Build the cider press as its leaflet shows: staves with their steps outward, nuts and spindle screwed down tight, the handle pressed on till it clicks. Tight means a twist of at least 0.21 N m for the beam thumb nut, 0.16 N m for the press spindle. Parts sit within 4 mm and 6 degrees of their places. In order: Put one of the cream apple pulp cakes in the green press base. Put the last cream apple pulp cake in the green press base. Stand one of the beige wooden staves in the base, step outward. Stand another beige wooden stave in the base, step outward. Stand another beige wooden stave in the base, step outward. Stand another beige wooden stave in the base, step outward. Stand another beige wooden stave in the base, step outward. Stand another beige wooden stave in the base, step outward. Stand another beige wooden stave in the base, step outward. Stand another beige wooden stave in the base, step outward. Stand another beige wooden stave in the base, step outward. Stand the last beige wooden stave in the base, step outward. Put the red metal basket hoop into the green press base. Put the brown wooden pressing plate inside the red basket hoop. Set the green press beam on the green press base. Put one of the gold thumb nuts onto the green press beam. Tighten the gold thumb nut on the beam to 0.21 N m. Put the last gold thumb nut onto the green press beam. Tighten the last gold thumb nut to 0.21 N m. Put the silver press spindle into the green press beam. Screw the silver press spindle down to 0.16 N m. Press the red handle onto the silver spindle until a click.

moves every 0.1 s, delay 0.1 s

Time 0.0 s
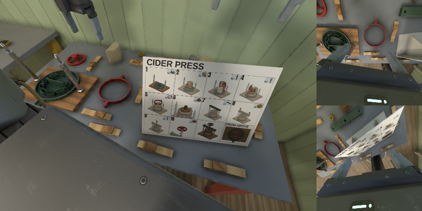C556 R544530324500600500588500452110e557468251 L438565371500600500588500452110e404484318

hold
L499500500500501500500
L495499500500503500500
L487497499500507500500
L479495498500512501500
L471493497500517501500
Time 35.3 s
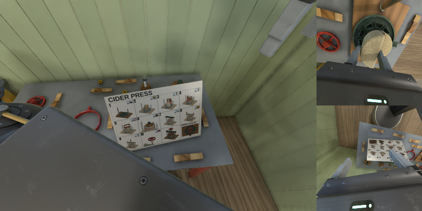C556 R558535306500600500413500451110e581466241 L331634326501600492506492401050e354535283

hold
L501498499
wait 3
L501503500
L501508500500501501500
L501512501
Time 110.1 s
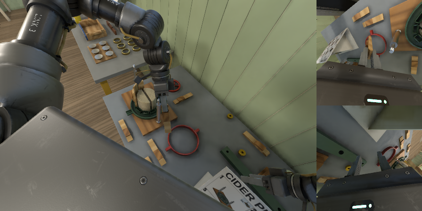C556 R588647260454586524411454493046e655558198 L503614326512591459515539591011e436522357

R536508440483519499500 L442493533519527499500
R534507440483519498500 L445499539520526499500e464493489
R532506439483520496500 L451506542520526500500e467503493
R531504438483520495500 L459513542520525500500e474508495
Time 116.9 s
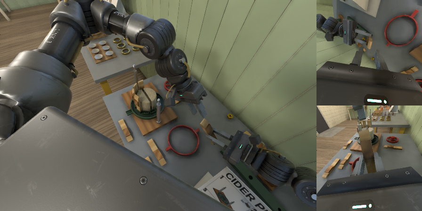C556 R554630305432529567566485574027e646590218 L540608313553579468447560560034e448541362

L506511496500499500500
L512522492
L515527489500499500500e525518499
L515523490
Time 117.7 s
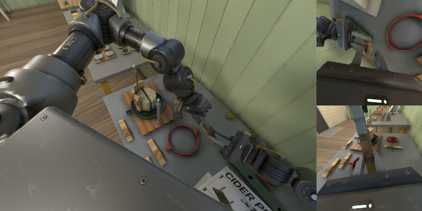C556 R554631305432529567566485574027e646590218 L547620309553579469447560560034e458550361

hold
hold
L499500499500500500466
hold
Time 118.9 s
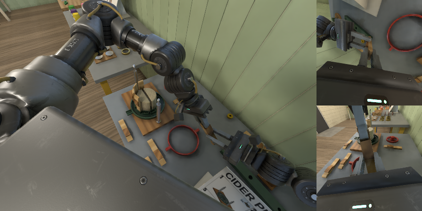C556 R554631305432529567566485574027e646590218 L547621308553579469447560560011e459551361

hold
hold
L500499500
hold
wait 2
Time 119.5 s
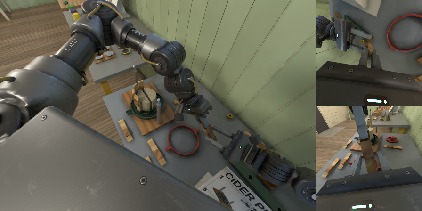C556 R554630305432529567566485574046e646590218 L547621308553579469446560560011e459551361

R509496491 L488503509501502501500
R517493483 L474505519503505502500
R516493484 L456501525508513505500
L444494523512520508500e466469501
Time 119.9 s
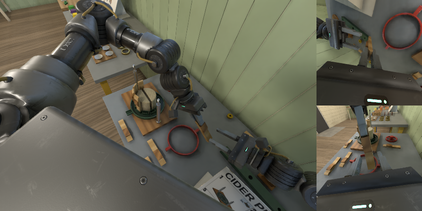C556 R558629301432529567566485574046e647588214 L541622313551580469448557563011e454550362

L436487520514524510500e469457497
L434483518514525511500
L434480516514526511500
L434479517514526511500
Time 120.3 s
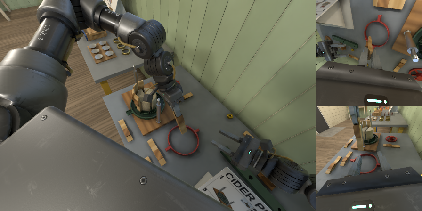C556 R559628300432529567566485574046e648587212 L518617320532591472465539585011e442538361

L434483522513525512500
L437489530514524513500e476472490
L446500542516523512500e485480492
L456510551518522510500e492490495
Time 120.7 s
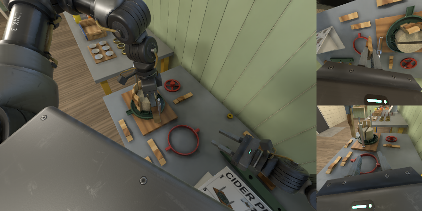C556 R559628300432529567566485574046e649587212 L492612332508598485495516599011e429524356

L473523549515516507500
L485532542511511505500
L495535527
L499531515503502501500
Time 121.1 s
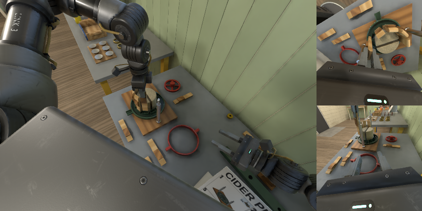C556 R559628300432529567566485574046e648587212 L484621347500600498510502599011e429526357

L501520505502501500500
hold
L500501500
hold
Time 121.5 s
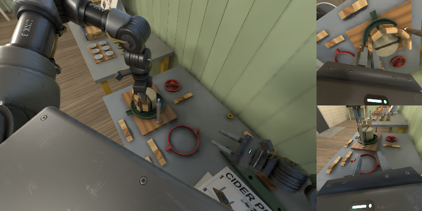C556 R559628300432529567566485574046e648587212 L484627349500600500511500599011e431532359

hold
L500502501
L499504501
L499507501
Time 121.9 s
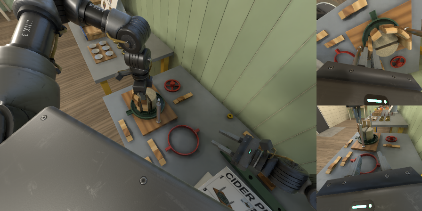C556 R559628300432529567566485574046e648587212 L484628349500600500511500599011e430533359

L499509500
L500511500
L500513500
L500514500
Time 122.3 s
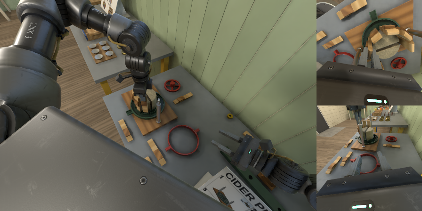C556 R559628300432529567566485574046e648587212 L484632350500600500511500599011e431536359

L500515500
L500511500
hold
hold
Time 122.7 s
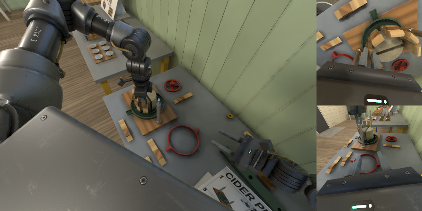C556 R559628300432529567566485574046e648587212 L484636349500600500511500599011e432539360

hold
L500500500500499500523
hold
hold
hold
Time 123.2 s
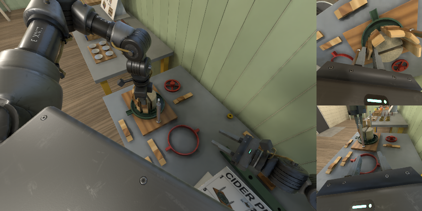C556 R559628300432529567566485574046e648587212 L484636349500600500510500599028e432539360

hold
hold
hold
hold
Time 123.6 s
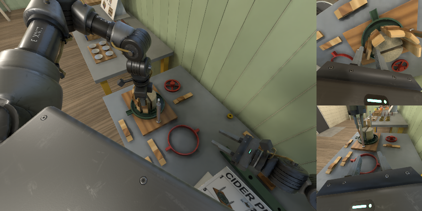C556 R559628300432529567566485574046e648587212 L484636349500600500510500599034e432539360

L501481501500500500512e499483497
L505466503500498500500
L520465511499492500500
L536480519499486501500
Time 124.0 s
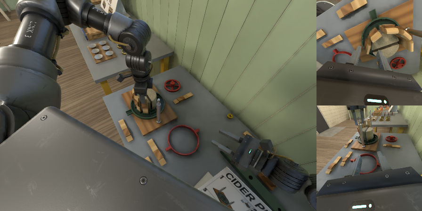C556 R559628300432529567566485574046e649587212 L487627351500600500507500600046e433532359

L549501527499483502500
L552517529499484502500
L552527530499484501500
L550530529500485501500
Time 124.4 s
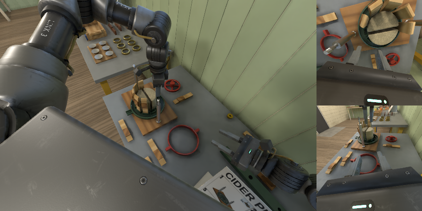C556 R558628300432529567566485574046e648587212 L503629360498600498488502599046e446533360

L548531528501486500500
L549533528501486500500
L550534529501485500500
L550534529502485500500
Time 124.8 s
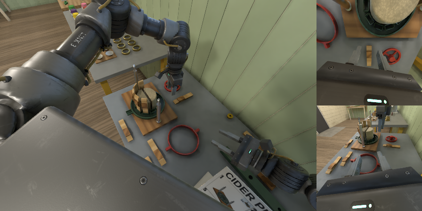C556 R559628300432529567566485574046e649587212 L522641371498600497469503595046e467543359

L549534528503485499500
L546532526504486498500
L532522518503491498500
L515510509
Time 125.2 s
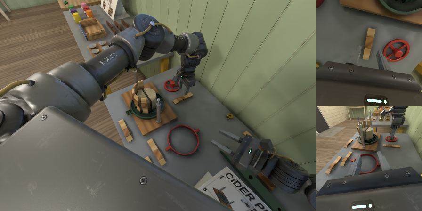C556 R558628300432529567566485574046e648587212 L540653380499600498451501587046e491557350

L503502503502499499500
hold
R499500500
hold
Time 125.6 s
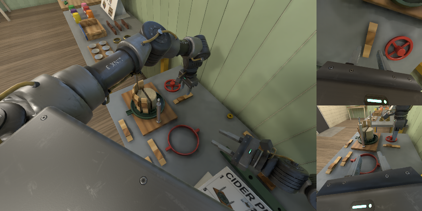C556 R559628300432529567566485574046e649587212 L542654382500600500450500586046e496560347

L500508500
L500523499500501500500
L499536499
L500538499
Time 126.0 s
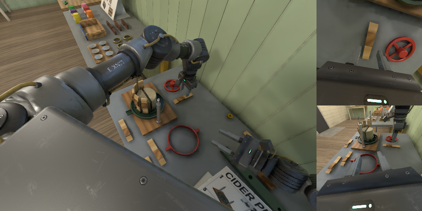C556 R559628300432529567566485574046e648587212 L542660382500600500450500587046e497563347

L500531500
L501524500
L500516500
L500508500
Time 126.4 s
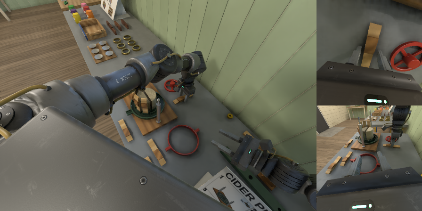C556 R558628300432529567566485574046e648587212 L542672381500600500451500587046e502575340

hold
hold
hold
L500500500500500500460
L500500500500500500460
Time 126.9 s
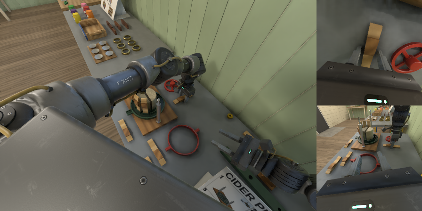C556 R559628300432529567566485574046e648587212 L542672381500600500451500587046e502576340

L500500500500500500460
hold
hold
hold
L500499500500500500467
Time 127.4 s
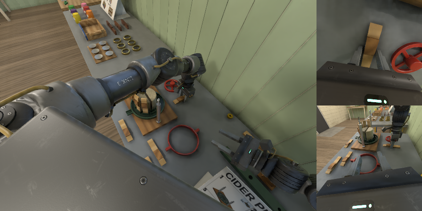C556 R559628300432529567566485574046e648587212 L542672381500600500451500587033e502576340

hold
hold
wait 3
R504499510494510507488 L501483498498497498500
R508498520487520514500 L503467496495492496500
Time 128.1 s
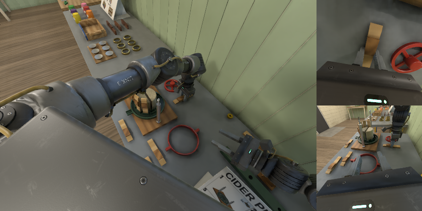C556 R559628300432529567566485574046e648587212 L542672381500600500451500587027e502576340

R510498526483526518500 L507460491491483493500
R510498526483526519500e494511511 L511469483486476490500
R512499525484526519500e493511514 L517477478483471489500
R513499525484527520500e492511516 L522480475482470488500
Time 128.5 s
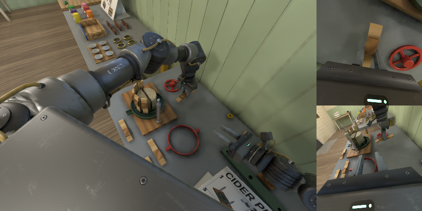C556 R562628309447530579584512552034e646591214 L544661378509599491436512576027e494567348

R512499524485527520500e492512517 L524483473481470488500
R512499523485527521500 L526482472481470488500
R511500522486527521500 L527482471480470489500
R512499522487527520500 L528481472480471489500
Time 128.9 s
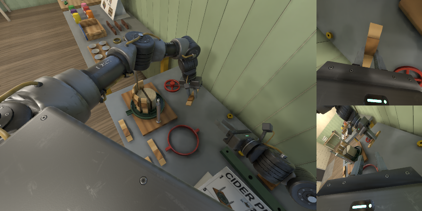C556 R567628319470537588588547511034e643596223 L554653367533591475415540534027e480571353

R512500521488528520500 L528481472480471489500
R512499520489527519500 L528480473480471489500e469530501
R507500512493518513500 L528479473479471489500e471531498
R504499505 L526479476480474489500
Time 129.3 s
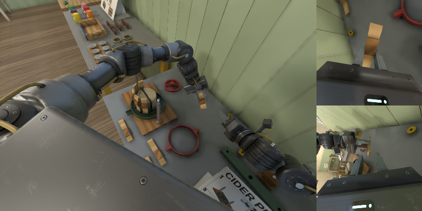C556 R572628326490545589570566474034e639597232 L565645356555577470417555489027e469582354

R501500500 L518486484486482492500
L509493492
R500500500
hold
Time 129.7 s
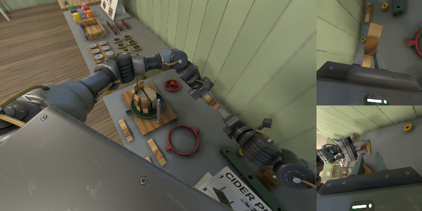C556 R572627327492546589568568471034e639597233 L571641351568567471427558464027e465588353

hold
hold
R499506511
R498513523
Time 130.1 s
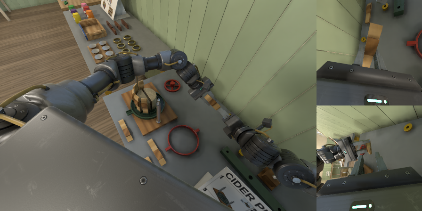C556 R572628327492546589568568471034e639597233 L571641351568567471427558464027e465588353

R497516530499500499500e490501523
R497514527e491500521
R498510520e493500516
R499508514e494502510
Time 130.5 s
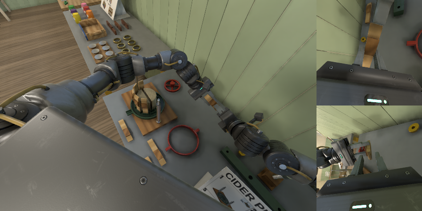C556 R571633336492546588568567471034e636598239 L571641351568567471427558464027e465588352

R499504508e496501506
Re498501502 L500499500
hold
hold
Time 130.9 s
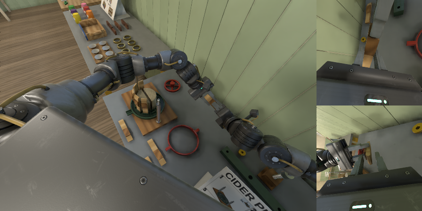C556 R571635340492547588568567470034e634599242 L571641351568567471427558464027e465588353

hold
R500499500500500500466
hold
hold
hold
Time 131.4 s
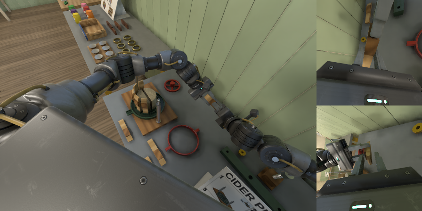C556 R571635340492547588568567470017e634599242 L571641351568567471427558464027e465588353

hold
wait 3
L500500500500500500519
hold
hold
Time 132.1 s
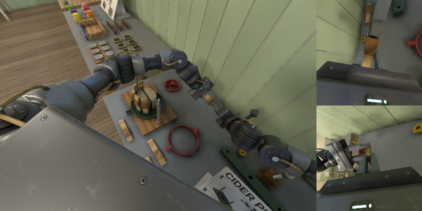C556 R571635340493547588568567470011e634599242 L571641351568567471427558464027e465588353

hold
hold
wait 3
R508509496500497498500 L490489504
R514516492499491495500 L479478508500500501500
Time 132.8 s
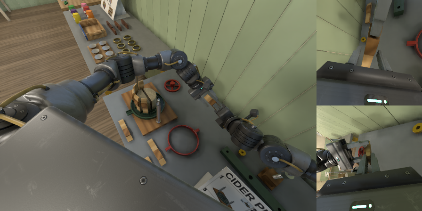C556 R571635340492547588568567471011e634598242 L571641351568567471427558464046e465588353

R513516490498483489500e517481488 L470465512500501502500
R504507491497475485500e518469498 L473460509499502503500
R496502492496471483500e515464507 L493460502499501501500
R492499493495469483500e511463513 L514467495500499498500
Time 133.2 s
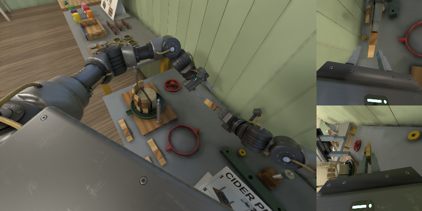C556 R575639337479551583583555487011e639593239 L561628355566569470425556464046e457582357

R490496493495469483500e507462518 L519480493
R489494493495469483500
R487492493494469483500
R485491493494470483500
